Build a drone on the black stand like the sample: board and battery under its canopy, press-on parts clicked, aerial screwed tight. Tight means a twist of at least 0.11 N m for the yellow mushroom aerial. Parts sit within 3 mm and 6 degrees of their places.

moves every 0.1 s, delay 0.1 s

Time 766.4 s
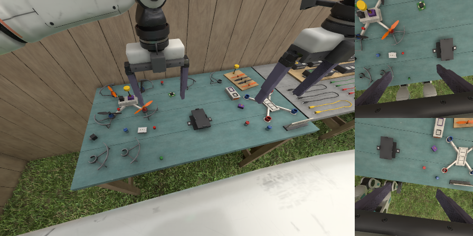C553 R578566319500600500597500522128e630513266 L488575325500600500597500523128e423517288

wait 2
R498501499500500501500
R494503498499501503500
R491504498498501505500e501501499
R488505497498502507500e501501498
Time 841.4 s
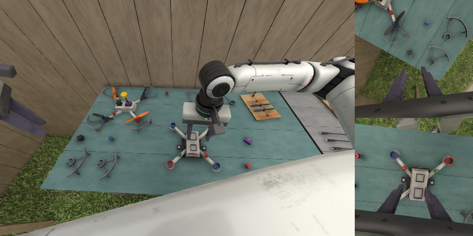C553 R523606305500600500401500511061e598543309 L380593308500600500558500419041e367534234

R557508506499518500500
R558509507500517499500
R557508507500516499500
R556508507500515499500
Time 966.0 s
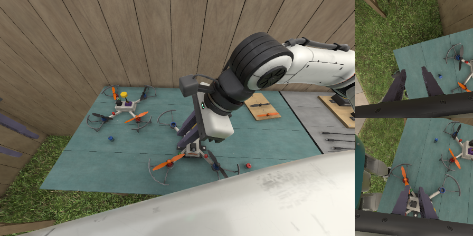C553 R505586295462592502502499600026e603539306 L390583287500600500517500599044e365537220

R547507537497539492500
R552510538496538493500
R554511536495538493500
R554510534494538493500e521497480
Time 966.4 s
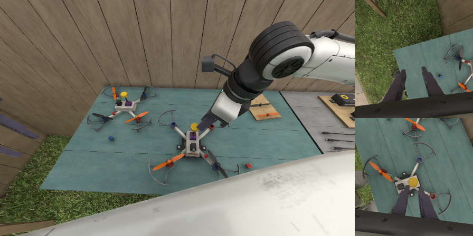C553 R525588310478596516558500582026e613537298 L390583287500600500516500599044e365537220

R554510531493537494500
R555510529493537496500
R556510527493537497500
R556510525493537498500
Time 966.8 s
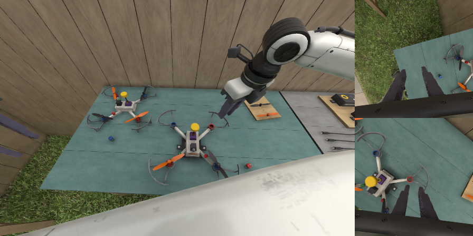C553 R549593324495599513593500537026e622537289 L390583287500600500516500599044e365537220

R556509523492538498500
R556509521492538500500
R555509520493537501500
R555509519493537502500
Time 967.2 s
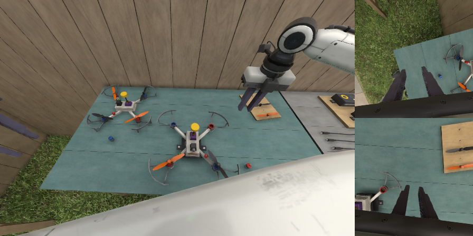C553 R574597334500600501598500480026e627537281 L390583287500600501516500599044e365537219

R556509518494537503500
R556509517495536504500
R554509516495536505500
R546510514496538507500
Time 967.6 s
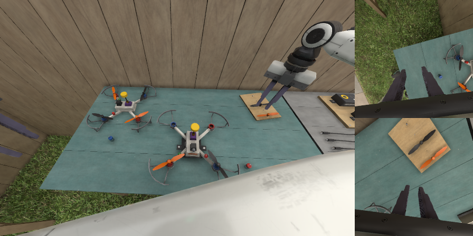C553 R598601342492599492572500430026e629538277 L390583287500600501517499599044e365537220

R537512512497539507500
R532519511498529505500e501500499
R528526510499518503500
R518526507500510501500
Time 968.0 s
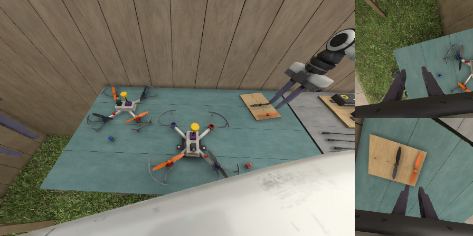C553 R616607347478597494526500403026e630539276 L390583287500600501516499599044e365537220

R508521502500506500500
R502511501501503500500
hold
hold
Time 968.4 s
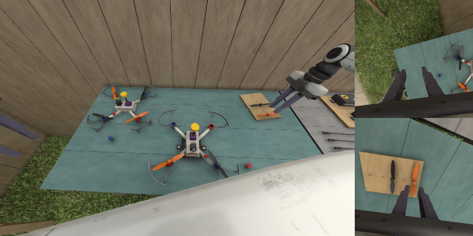C553 R621616349476597496515500401026e629540277 L390583287500600500516500599044e365537220

R500500500
R500501500
R498507500
R497513500
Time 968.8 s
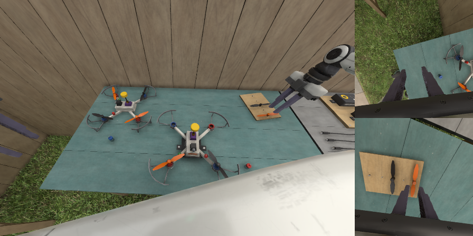C553 R621616349476597497515500401026e629540277 L390583287500600500516500599044e365537220

R498516500
R500516500
R500514500
R500511500
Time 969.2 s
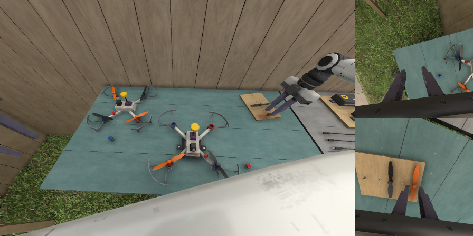C553 R621623349476597496515500401026e628542278 L390583287500600500517500599044e365537220

R500506500
hold
hold
R500500500500500500475
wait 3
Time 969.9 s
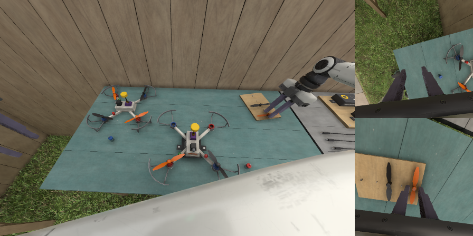C553 R621625349476597496515500401026e628543279 L390583287500600500516500599044e365537220

hold
hold
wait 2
R499487499500499500500
R496476495500497500500
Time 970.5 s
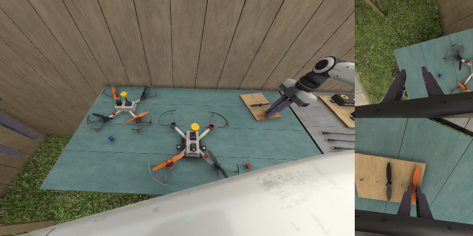C553 R621625349476597496515500401012e628543279 L390583287500600500516500599044e365537220

R488475481500489500500
R479480468500482500500
R471486457499478500500
R467491450499476500500
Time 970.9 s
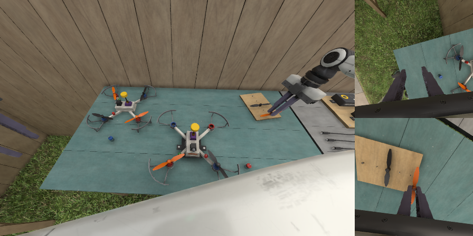C553 R615616341477597494530501405012e632539271 L390583287500600500516500599044e365537220

R465494447499475501500
R465495447499475501500
R465495448499476501500
R465495448498476501500
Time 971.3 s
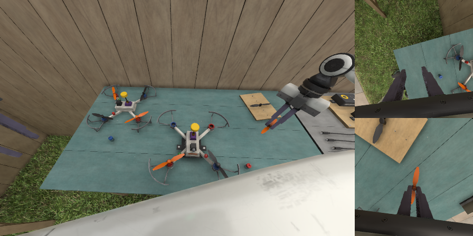C553 R601612319482597486562500422012e636534258 L390583287500600500516500599044e365537220

R465495447498476501500e504498483
R466495449499476501500
R470499455499477501500
R476505463498479501500
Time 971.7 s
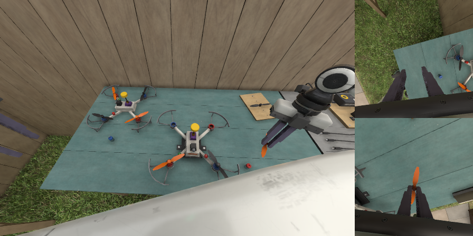C553 R585610297488597480586500449012e637533250 L390584287500600500517500599044e365537220

R485508477499486501500
R493510489499494501500
R497509496500498500500
R498506499500499500500
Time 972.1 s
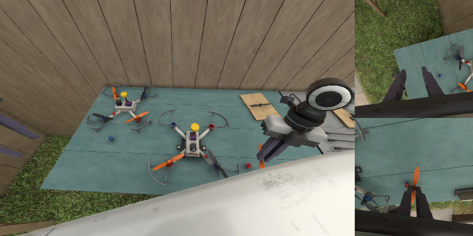C553 R578613286492597477595500469012e637533251 L390584287500600500517500599044e365537220

R499503499500499500500
R500502499
hold
hold
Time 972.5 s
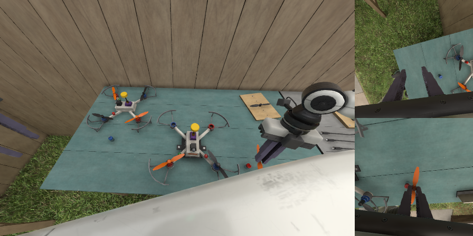C553 R578615285493597477595500470012e637533252 L390584287500600500516500599044e365537220

hold
R492503497
R485506493
R484507492
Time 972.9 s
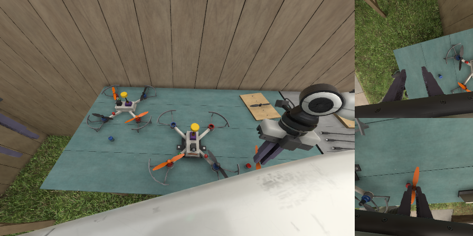C553 R576616284493597477595500470012e637533252 L390584287500600500516500599044e365537220

R487506494
R492506496
R497506498
R499507500
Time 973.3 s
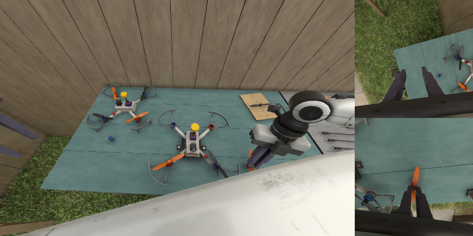C553 R571619282493597477595500470012e636534257 L390584287500600500516500599044e365537220

R500508500
R500505500
hold
hold
R500504500
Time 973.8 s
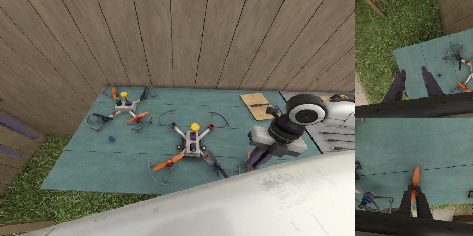C553 R571621282493597477595500470012e636535258 L390584287500600500517500599044e365537220

R500506500
R500508500
R500511500
R500512500
R500514500
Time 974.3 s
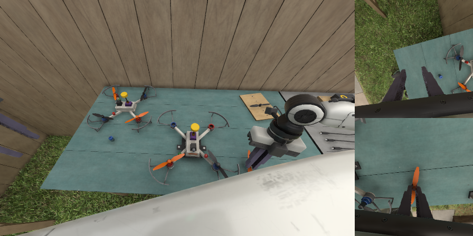C553 R571622283493597477595500470012e636535258 L390584288500600501516499599044e365537220

hold
R500513500
hold
hold
R500501500
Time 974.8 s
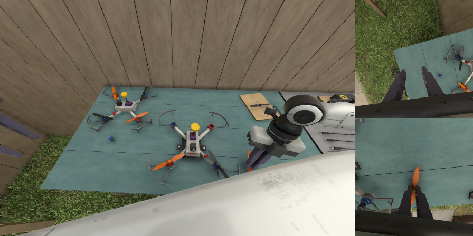C553 R571622283493597477595500470012e636535259 L390584288500600501516499599044e365537220

R499488501
R495471507
R489461515
R479466527
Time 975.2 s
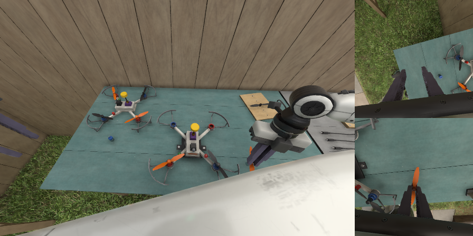C553 R569614284492597477595500470012e636535258 L390583287500600500516500599044e365537220

R471476538
R466484545500501500500
R465489546e473506553
R465491545e469503548 Le499498500
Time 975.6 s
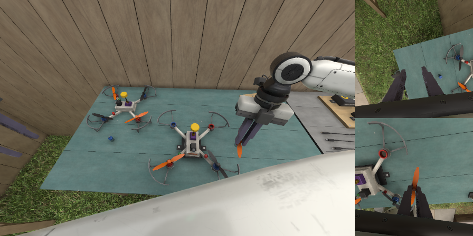C553 R557604301492597477595500469012e629539277 L390583287500600500516500599044e365537220

R467493545
R470498540
R475503534501501500500
R484507521
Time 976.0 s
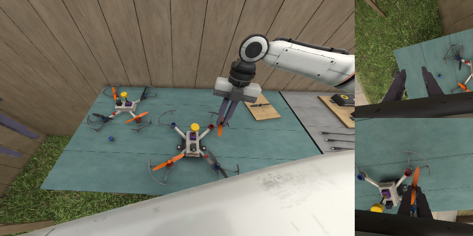C553 R543602319493597476595500469012e615541297 L390584287500600500516500599044e365537219

R494510509
R499509503
R500506502
R499504501
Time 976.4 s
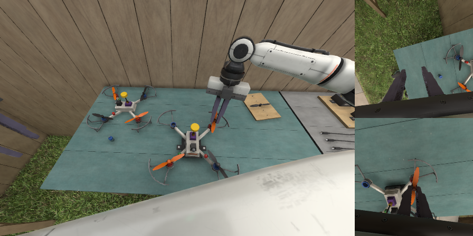C553 R540605324492597477595500468012e610543301 L390584287500600500517500599044e365537219

hold
R500501500
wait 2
R500501500499500500500
hold
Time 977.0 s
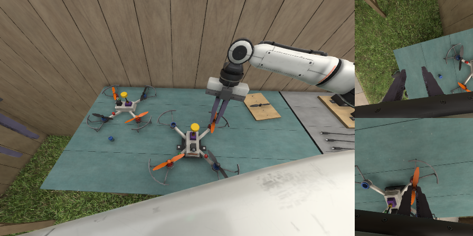C553 R540606324492597477595500468012e609544301 L390584287500600500516500599044e365537219

R500501500
R499501500
R499503500
R500504500
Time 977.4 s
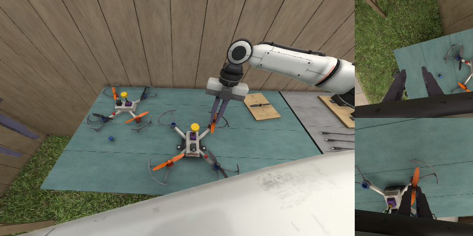C553 R539607324492597476595500468012e609544301 L390584287500600500516500599044e365537219

R500504500
R500504500
R500504500
R500504500
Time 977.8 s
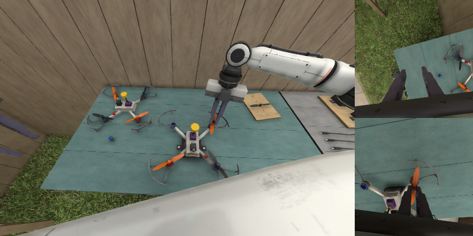C553 R539608324492597476595500468012e609545301 L390584287500600500516500599044e365537219

hold
R500501500
R500500500500500499500
hold
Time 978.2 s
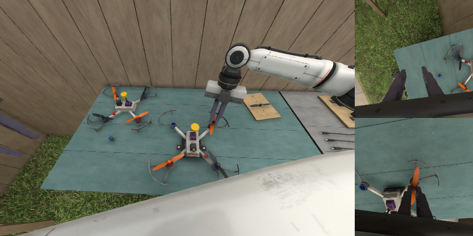C553 R539609324492597476595500468012e609545301 L390584287500600500516500599044e365537219

hold
hold
R500503500
R500506500
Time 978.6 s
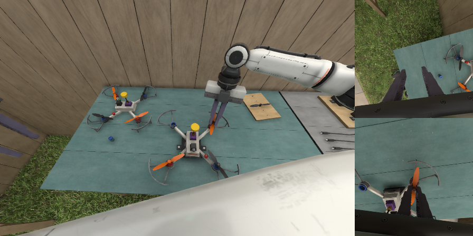C553 R539610324493597476595499468012e609545302 L390584287500600500516500599044e365537219

R500507500
R500506500
hold
R500501500500500500513
